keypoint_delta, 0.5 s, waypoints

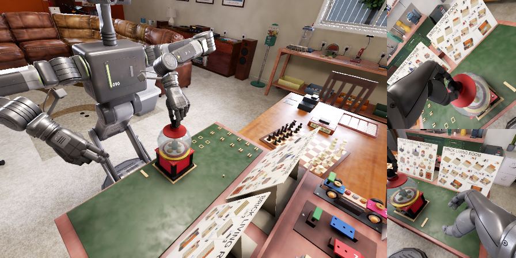R -285 438 434, 34 84 42, 78 0 -62, 49, tips 15 15 125, 24 79 126, 6 79 126, -10 40 66, -22 39 59. L -47 413 598, 0 100 0, -56 0 83, 12, tips 16 -28 124, 15 -67 125, 7 -44 65, -9 -41 58, -21 -41 52. Base. Camera 680, 4 59 80, 100 -7 0

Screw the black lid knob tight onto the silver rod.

R500500500497501503504501496t500500500i500500500m500500500r500500499l500500500 L500499500524501492475500507t501479493i503521493m500498498r499497498l500500499
